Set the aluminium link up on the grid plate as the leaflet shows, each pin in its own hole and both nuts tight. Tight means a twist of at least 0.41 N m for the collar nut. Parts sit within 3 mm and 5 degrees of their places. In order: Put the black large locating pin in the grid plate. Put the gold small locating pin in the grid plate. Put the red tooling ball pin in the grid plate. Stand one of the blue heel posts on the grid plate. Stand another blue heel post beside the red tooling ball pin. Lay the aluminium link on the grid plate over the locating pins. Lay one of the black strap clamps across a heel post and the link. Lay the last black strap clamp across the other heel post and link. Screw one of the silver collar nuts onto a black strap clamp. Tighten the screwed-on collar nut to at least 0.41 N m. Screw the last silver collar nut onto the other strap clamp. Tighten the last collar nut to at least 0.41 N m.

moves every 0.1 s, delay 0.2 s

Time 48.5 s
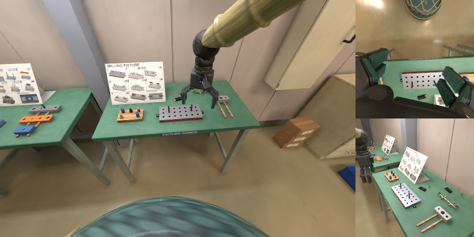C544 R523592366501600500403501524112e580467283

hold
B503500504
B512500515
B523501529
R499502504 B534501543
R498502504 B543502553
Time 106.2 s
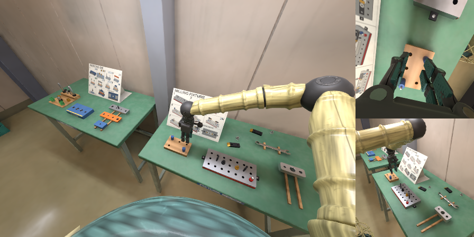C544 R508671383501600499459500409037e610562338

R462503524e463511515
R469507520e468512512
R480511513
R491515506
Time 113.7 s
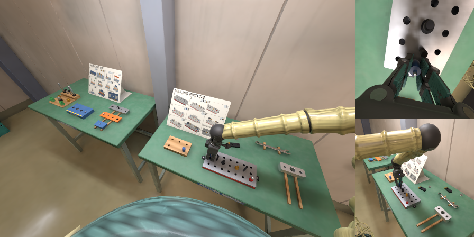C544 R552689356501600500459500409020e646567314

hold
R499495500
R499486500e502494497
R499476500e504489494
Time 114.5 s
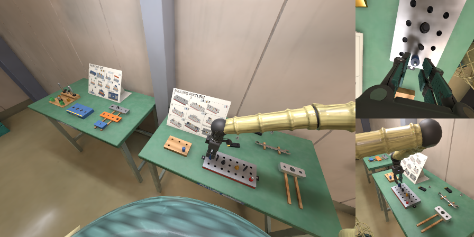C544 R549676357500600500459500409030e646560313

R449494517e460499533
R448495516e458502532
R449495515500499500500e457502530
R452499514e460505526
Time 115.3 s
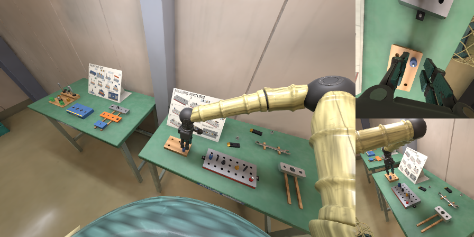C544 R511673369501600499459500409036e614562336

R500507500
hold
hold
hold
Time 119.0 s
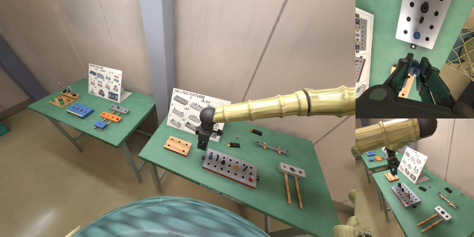C544 R545663356501600500459501409018e644554313

R547500481e537500457
R547500481e534501456
R548500481e532502454
R547500481e530503453
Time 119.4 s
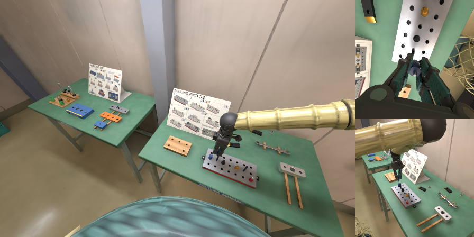C544 R563664348500600501459501409018e661554293

R547500481e529505450
R547501480e526506449
R546501481e523507449
R542503483e519509453
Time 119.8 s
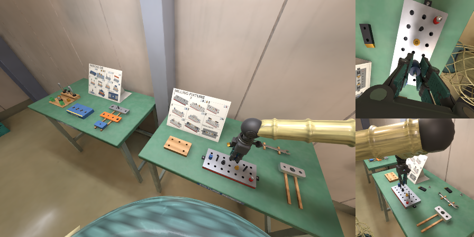C544 R585664340500600500459500409018e674556271

R537507486e514511461
R528514490
R519521493
R510526496
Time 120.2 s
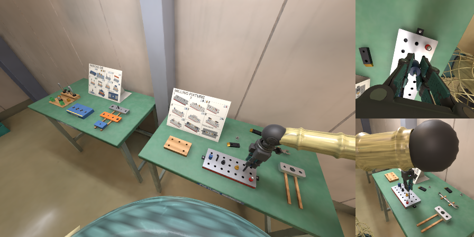C544 R602667333500600500459500409018e680561254

R504527498500500500500
R501524499
R500517500e500509504
R500509499
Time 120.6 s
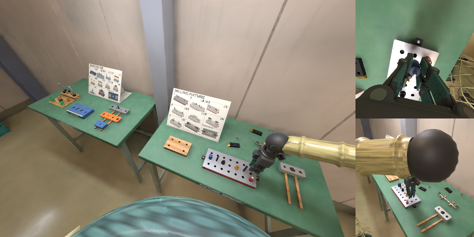C544 R607679331501600499459500409018e680564255

hold
hold
hold
hold
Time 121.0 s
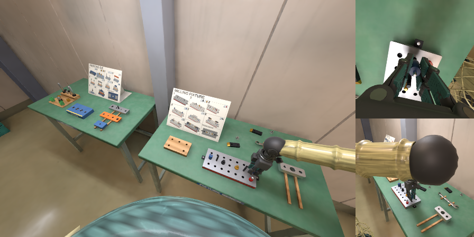C544 R607682331501600500459500409018e680566255

hold
R499499500
R498499501
hold
hold
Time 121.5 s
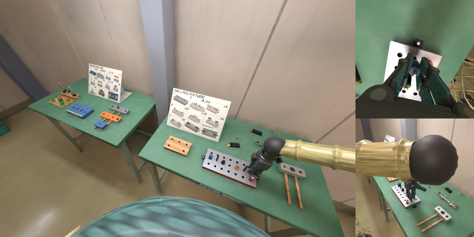C544 R607682331501600500459500409018e680566255

hold
R502501499
R504503499
R502504500
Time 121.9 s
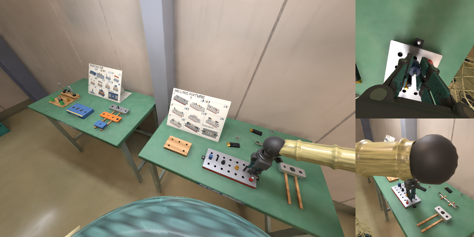C544 R607682331501600500459500409018e681566255

R500505500
R499507500
R499509500
R499509500
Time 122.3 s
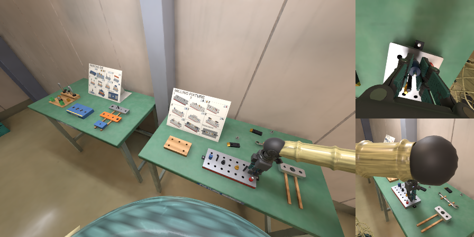C544 R608685331501600500460500409018e680567256

R499508500
R499505500
hold
hold
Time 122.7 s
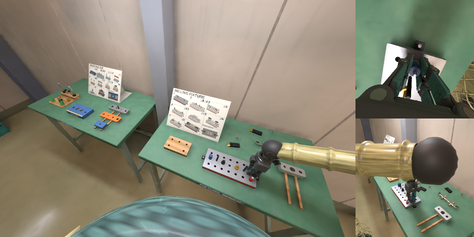C544 R608688331501600500459500409018e680568258

R500502500500500500512
hold
hold
hold
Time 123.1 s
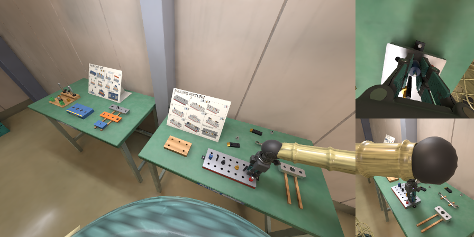C544 R608689331501600500459500409030e680568258

R499494500
R499486500
R500477500e503495488
R501467500
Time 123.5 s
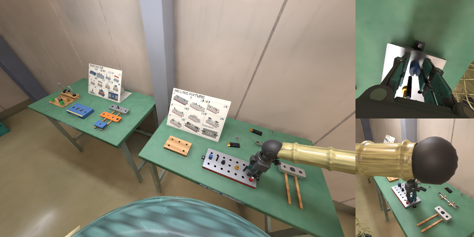C544 R608686331501600500460500409030e680567257

R505467500500503500538
R511474501500508500500
R515485502500517500500
R516493502499529500500e503502487
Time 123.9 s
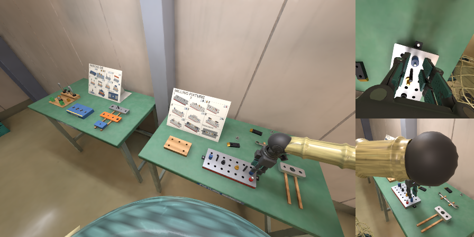C544 R611673331501600500454501411046e682563249

R518499502499536500500e503506488
R521502502500538499500e503506487
R524503502500538499500e503506486
R525503502500537500500e503506485
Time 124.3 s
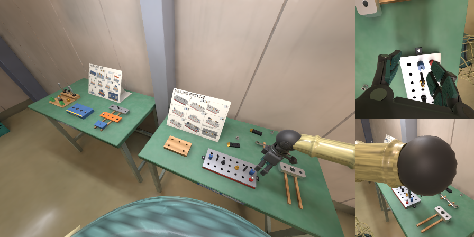C544 R621672332501600500413501450068e683565243

R525503502500537500500e503506485
R525503502500538499500
R525503502500538499500
R525503503500538499500
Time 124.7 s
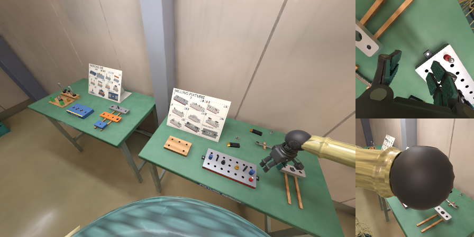C544 R630674333501600499400501499068e684568236

R525503503500538500500
R525503502500537500500e502505488
R526503502500538499500e502507488
R526503502500538499500
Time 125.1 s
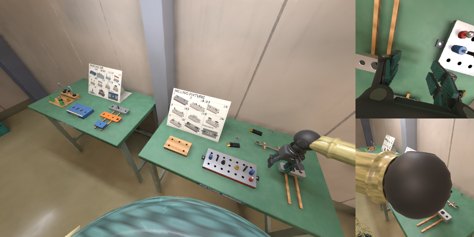C544 R642675334500600499416501554068e685569232

R525503502500537500500
R525503502500538500500
R525503502500538499500
R525502502500538499500
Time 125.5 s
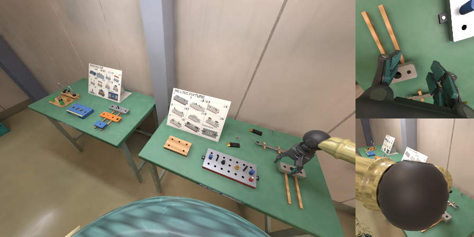C544 R654676335500600499460501592068e685571229

R524502502501538499500e501506493
R522503502501537500500
R520505501500532500500
R516508502500524499500
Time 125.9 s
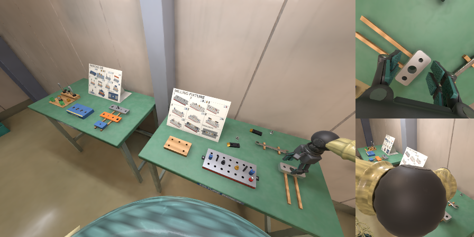C544 R666679336500600500523500597068e686573227

R510511502501515499500
R505515500
R502513499500501500500
R500506500
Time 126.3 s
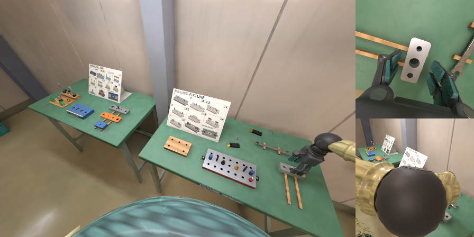C544 R670685336501600500541500591068e686574228

hold
hold
hold
hold
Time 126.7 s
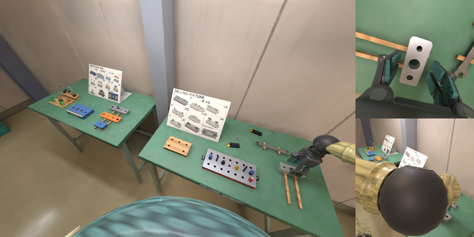C544 R670686336501600500541500591068e685574229

hold
R501503499
R502508498
R501511499
R500512500
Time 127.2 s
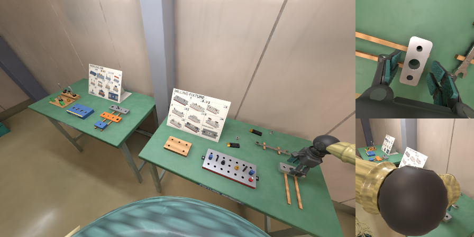C544 R671687336501600500541500591068e686574229

R500511500
R499508499
R499503499
hold
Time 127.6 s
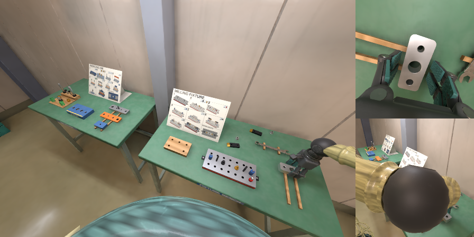C544 R671692335501600500540500591068e685575231

R499499500500501499474
hold
R499499500500500500500
hold
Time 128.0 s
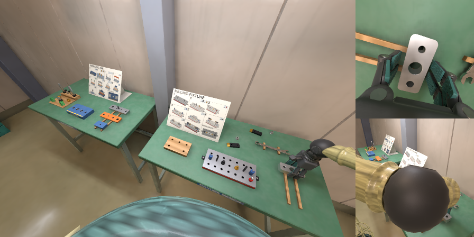C544 R671692335501600500541500591052e685575231

hold
hold
hold
R499499500500500500490
hold
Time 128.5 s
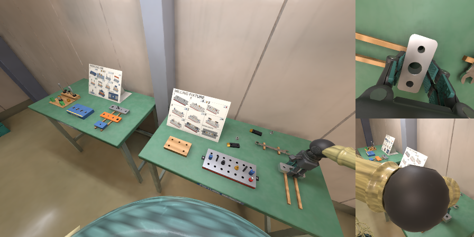C544 R671692335501600500541500591050e685575231

hold
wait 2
R499492500
R497483500
R489475501500499500500
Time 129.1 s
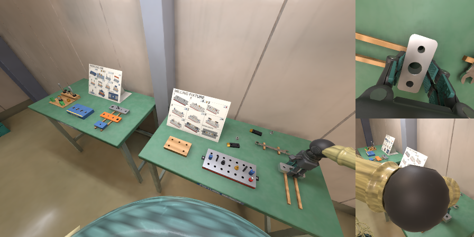C544 R671692335501600500541500591050e685575231

R482473502500496500500
R481480502500485500500e500499497
R483490502500474500500e500501499
R478494502500469500500
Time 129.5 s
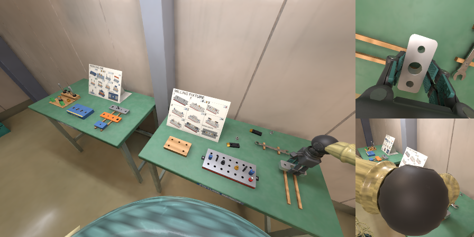C544 R666683336501600500536499593050e685573229

R472493503500468500500
R468493503500468500500
R467492503500468500500
R466491503500468500500
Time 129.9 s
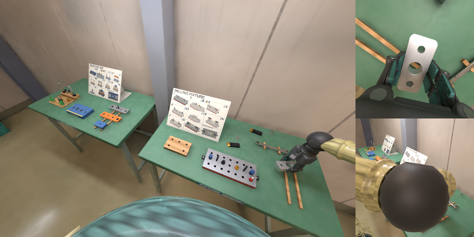C544 R655679337501600501489500599050e685571232

R467492502500468500500e498497513
R467493502500468500500e499498511
R467493503500467500500
R466492503500467500500
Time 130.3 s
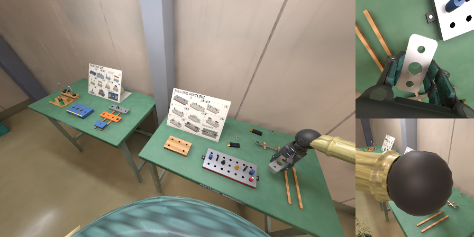C544 R641677338501600501443500582050e684569237

R466493503500468500500
R467492503500468500500
R467492502500468500500e496495518
R467493502500468500500
